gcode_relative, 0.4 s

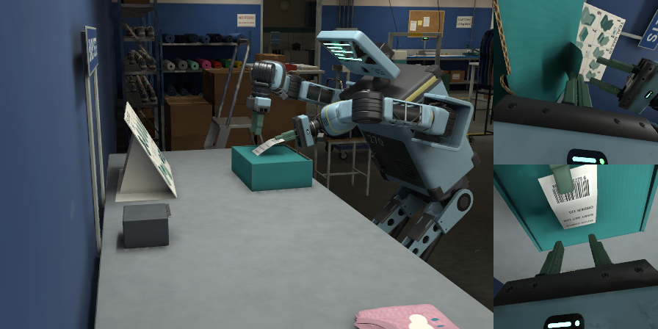R 640 -51 178, 13 -2 -99, 13 99 0, 45. L 557 -35 141, 96 -13 -25, 25 -5 97, 0. Base. Camera 1395 1655 515, -38 -89 -24, -92 39 0

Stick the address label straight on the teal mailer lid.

T1 G91 G1 X-3.7 Y10.5 Z-24.2
T2 G91 G1 X-5.6 Y1.5 Z-12.1 A0.0 B0.0 C0.6 S0.5
